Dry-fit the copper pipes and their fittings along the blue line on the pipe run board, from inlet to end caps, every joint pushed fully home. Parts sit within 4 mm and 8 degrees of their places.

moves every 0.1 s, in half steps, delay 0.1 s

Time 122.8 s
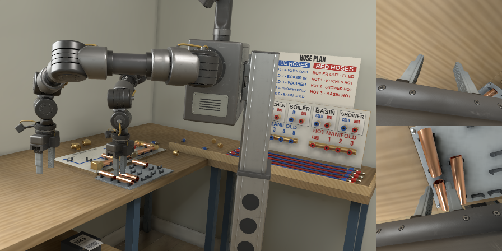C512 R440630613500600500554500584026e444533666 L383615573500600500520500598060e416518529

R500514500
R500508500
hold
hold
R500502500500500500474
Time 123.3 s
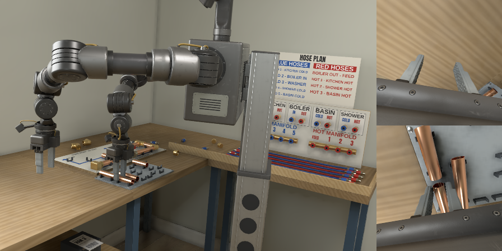C512 R440633613500600500554500584026e444534665 L383615573500600500520500598060e416518529

hold
hold
hold
R502496501
R502482501
R498462506
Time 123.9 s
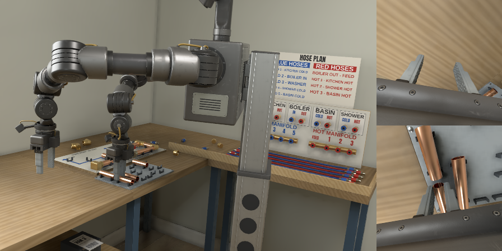C512 R441632613500600500554500584020e444533666 L383615573500600500520500598060e416518529

R494446515
R489450536
R481468560
R473488582
R464498600e500482589
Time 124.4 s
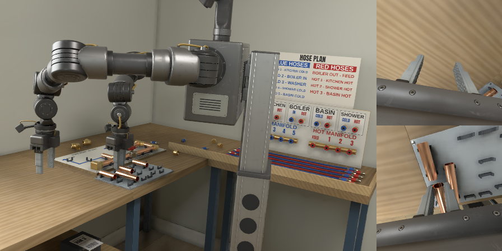C512 R438623621500600500554500584020e442526677 L383615573500600500520500598060e416518529

R461500612e504482594
R461500615e510482599
R462500613e516486598
R462500613e519484590
R462500613
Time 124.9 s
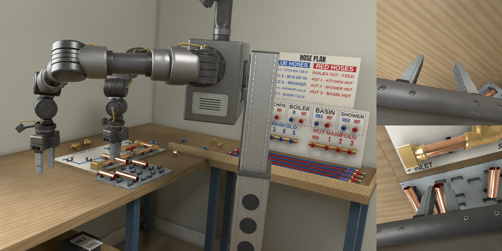C512 R429623648500600500554500584020e445522700 L383615573500600500520500598060e416518529

R462498613
R461500615
R461498615
R461500615
R462500613
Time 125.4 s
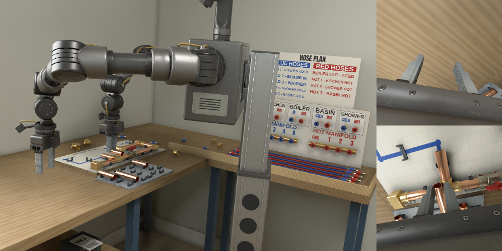C512 R420622676500600500554500584020e452520718 L383615573500600500520500598060e416518529

R461500615
R461498612
R461498615e515494531
R461498612500498500500e510496520
R463500609e509506514
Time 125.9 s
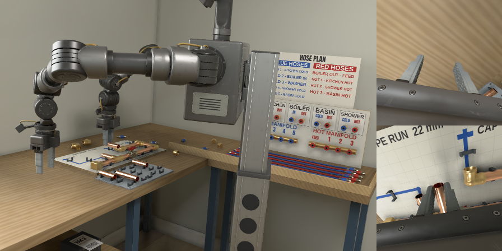C512 R410623705500600500554500584020e457519727 L383615573500600500520500598060e416518529

R468504595e507522510
R476506574
R482506551
R490504527502500501500
hold
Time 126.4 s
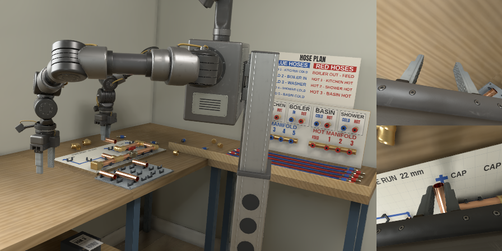C512 R404624724501600500553500585020e457523728 L383615573500600500520500598060e416518529

R499498502
hold
hold
R500514500
R500528500
R502536501
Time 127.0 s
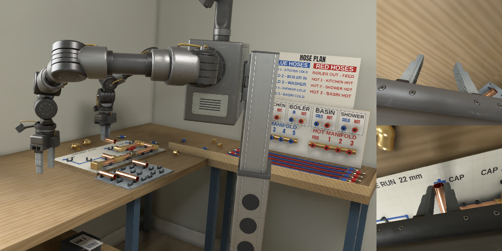C512 R404625725500600500553500585020e457525727 L383615573500600500520500598060e416518529

R502532501
R501524498
R502516497
R505508496
R509502494
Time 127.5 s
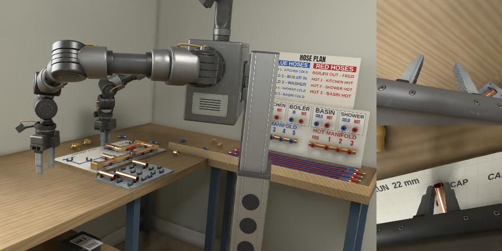C512 R404632725500600500553500585020e457529726 L383615573500600500520500598060e416518529

R513500492
R516500492
R515500493
R512500494
R509500494
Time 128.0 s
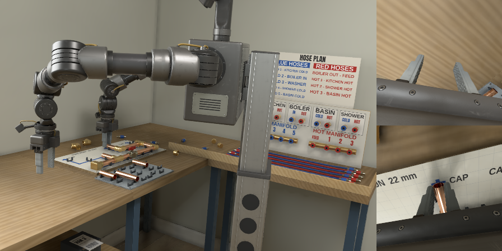C512 R407632723500600500553500585020e459528729 L383615573500600500520500598060e416518529

R509500494
hold
hold
hold
R500500500500500500510
hold
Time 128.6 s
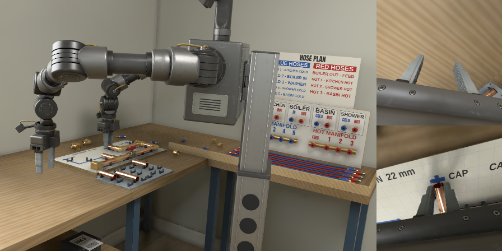C512 R408632722500600500553500585020e459527730 L383615573500600500520500598060e416518529

hold
hold
R500498500
R500486500
R501470498
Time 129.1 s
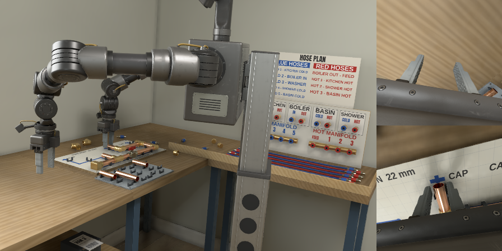C512 R408631722500600500553500585030e459527730 L383615573500600500520500598060e416518529

R506448492
R515434483500500500496
R529444464
R543466447
R557488428
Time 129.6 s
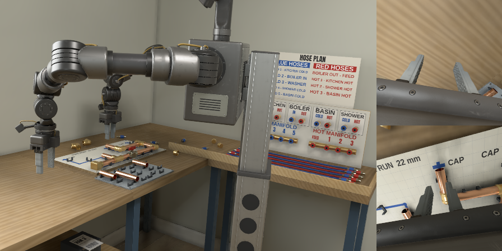C512 R413619715500600500553500585026e462518735 L383615573500600500520500598060e416518529

R567496415e504490508
R571500408
R571500406
R572500404
R572500407
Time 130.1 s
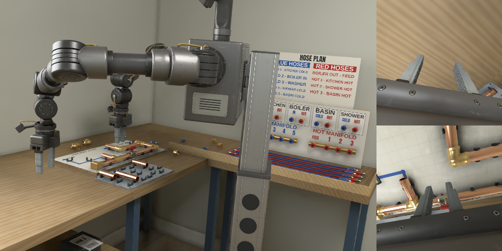C512 R430619693499600500553500585026e462518734 L383615573500600500520500598060e416518529

R571500408
R571504408
R565512417e469518450
R555518431e472520453
R538520451e480520463
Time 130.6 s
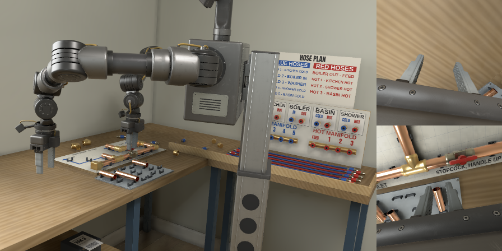C512 R446621672500600500553500585026e455522724 L383615573500600500520500598060e416518529

R525518469e488518476
R512512487
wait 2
R500498500
hold
R498508499
